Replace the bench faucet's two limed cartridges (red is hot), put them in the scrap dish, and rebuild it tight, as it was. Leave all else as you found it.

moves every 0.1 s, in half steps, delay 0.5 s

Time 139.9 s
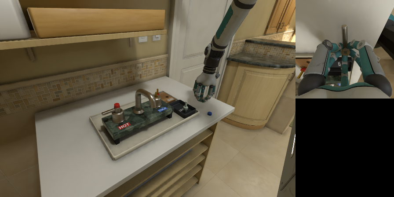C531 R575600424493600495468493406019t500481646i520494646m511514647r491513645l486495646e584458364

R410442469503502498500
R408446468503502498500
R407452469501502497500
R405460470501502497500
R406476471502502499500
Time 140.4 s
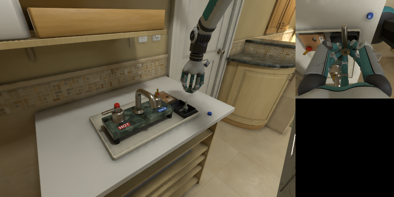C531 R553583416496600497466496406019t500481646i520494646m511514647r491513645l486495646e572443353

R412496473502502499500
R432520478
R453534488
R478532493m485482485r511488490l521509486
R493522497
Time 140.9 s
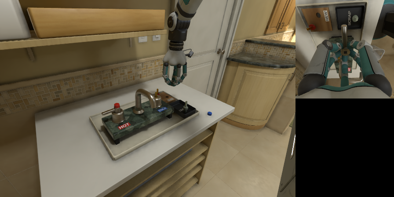C531 R528570408499600499464499407019t500481646i520494646m511514647r491513645l486495646e561436343

R502510499
R502504499
Rt500514492r511489491
hold
hold
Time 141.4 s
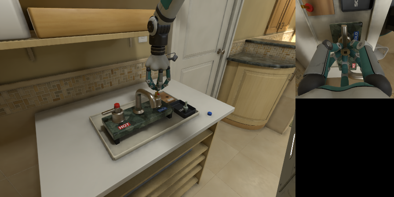C531 R512575404500600499463500407019t500481646i520494646m511514647r491513645l486495646e552441342

hold
hold
R506498501
hold
R504498499
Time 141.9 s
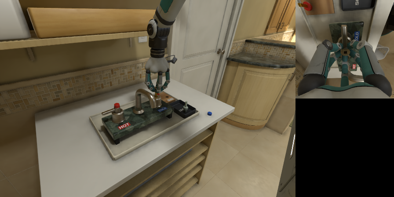C531 R512577404500600500463499407019t500481646i520494646m511514647r491513645l486495646e551442343

Rm484482485r511489492
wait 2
R500498500502502499500
R497500502
R498504501
R500508500
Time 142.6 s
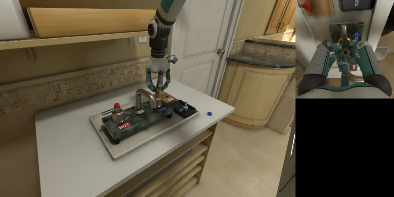C531 R512577404499600500463499407019t500481646i520494646m511514647r491513645l486495646e552442343

R502508499
R502508499
R502508499
R502508499
R503508498
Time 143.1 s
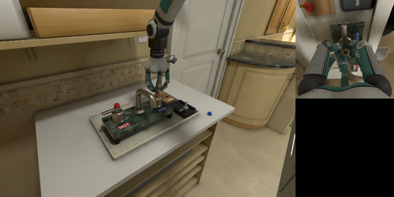C531 R512577404500600500462500407019t500481646i520494646m511514647r491513646l486495646e551442343

R503508498m483482485r511490492
R503510498
R503510498
R503508498
R503508498
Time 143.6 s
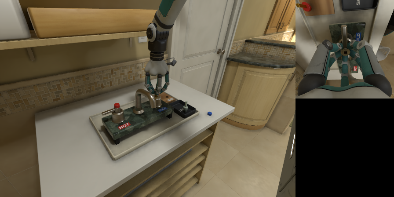C531 R511580404500600500462500407019t500481646i520494646m511514647r491513646l486496646e550444344

R503510498
R503510498
hold
hold
R503500498t500507497i490502495m491490493r506495496l511505494
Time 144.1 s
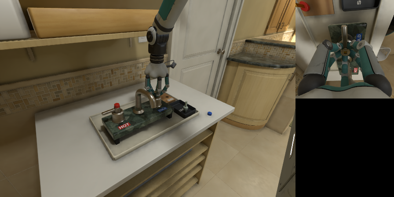C531 R511583404500600500462500407019t500481646i520494646m510514647r491513646l486495646e550446345

R503498498t500501500i499500500m500499500r500499500l501500500
R503498498500498500500t500499500i501500500m500501500r500501500l499500500
Rr500501500
Rt500499499i500499499m500500499l500500499
R502496499i501499499m501501499r500501499l499500499
R502482499t500495499i504498499m503504499r497505499l495499499
